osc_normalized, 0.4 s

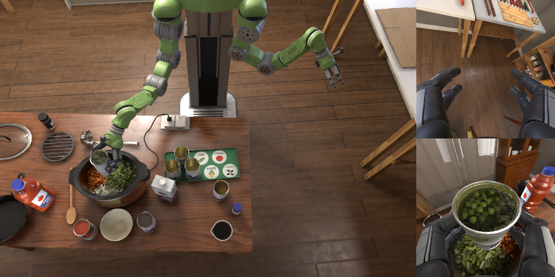R 717 -479 281, 75 -43 -50, -50 -87 0, 59, tips 18 -36 146, 18 39 146, -18 42 146, -18 -39 146. L 283 627 302, 37 60 -70, 92 -17 35, 91, tips 18 54 146, 18 -53 147, -18 -54 147, -18 54 146. Base. Camera 1233 -35 1551, -45 1 -90, 2 100 1

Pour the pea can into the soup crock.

[-0.004, -0.004, 0.001, 0.000, 0.000, 0.000, 0.30, 0.000, 0.000, 0.000, 0.000, 0.000, 0.000, 0.000, 0.000, 0.000, 0.000, 0.000, 0.000, -0.005, -0.006, 0.005, 0.000, 0.000, 0.000, -0.43, 0.000, 0.000, 0.000, 0.000, 0.000, 0.000, 0.000, 0.000, 0.000, 0.000, 0.000, 0.000, 0.000, 0.000, 0.000]
